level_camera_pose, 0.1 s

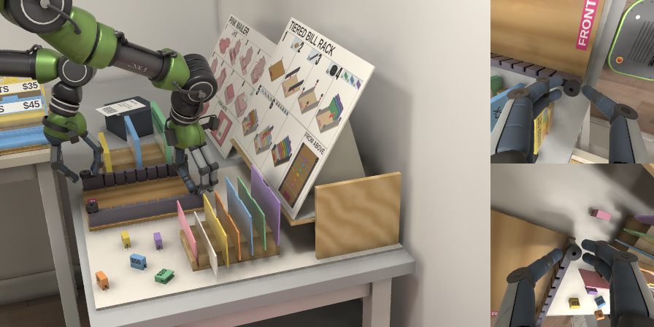R -129 629 1303, 16 97 -16, 69 -22 -69, 28, tips 0 -23 146, 12 22 146, -12 22 147. L -389 631 1407, 20 98 8, -90 22 -37, 29, tips 0 24 146, 12 -22 147, -12 -23 147. Base. Camera 691, -2 41 91, 100 5 0
R468657576516597484569478431028t500500500i500500500m500500500 L403658602520598508410522463029t500500500i500500500m500500500 B500500500

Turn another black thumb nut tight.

R468657576516597484569478431019t500504500i500495500m500496500 L403658602520598508410522463019t500496500i500506500m500505500
